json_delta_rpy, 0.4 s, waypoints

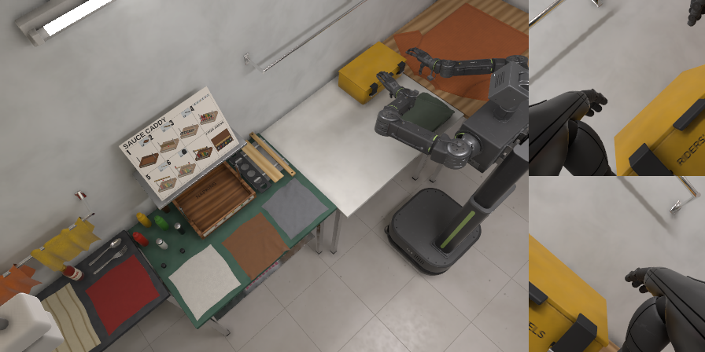R 621 -272 189, 60 0 -80, 80 0 60, 81, tips 12 -28 92, 18 107 94, 4 108 93, -10 107 92, -25 102 74. L 619 -56 189, 59 -13 -80, -78 17 -60, 81, tips 13 28 92, 18 -108 92, 3 -107 94, -10 -108 91, -25 -102 74. Base. Camera -158 1200 1821, 43 -24 -87, -64 -76 -10

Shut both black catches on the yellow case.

{"right": {"position": {"x": -0.2, "y": -0.1, "z": 44.8}, "rotation": {"roll": 0.2, "pitch": 10.6, "yaw": -0.1}, "thumb": {"thumb_x": 0.2, "thumb_y": -3.3, "thumb_z": -3.4}, "index": {"index_x": 0.0, "index_y": 2.4, "index_z": -3.6}, "middle": {"middle_x": 0.0, "middle_y": 2.6, "middle_z": -2.5}, "ring": {"ring_x": -0.1, "ring_y": 3.8, "ring_z": -4.3}, "little": {"little_x": -1.1, "little_y": 3.2, "little_z": -4.1}}, "left": {"position": {"x": 1.8, "y": 14.0, "z": 45.2}, "rotation": {"roll": 2.3, "pitch": 10.3, "yaw": 3.4}, "thumb": {"thumb_x": 0.5, "thumb_y": 2.6, "thumb_z": -3.3}, "index": {"index_x": 0.0, "index_y": -1.4, "index_z": -1.2}, "middle": {"middle_x": 0.0, "middle_y": -2.4, "middle_z": -2.6}, "ring": {"ring_x": -0.1, "ring_y": -3.3, "ring_z": -2.8}, "little": {"little_x": -1.1, "little_y": -3.7, "little_z": -3.6}}, "base": {"forward": -0.2, "left": 0.0, "turn_left": 0.0}}
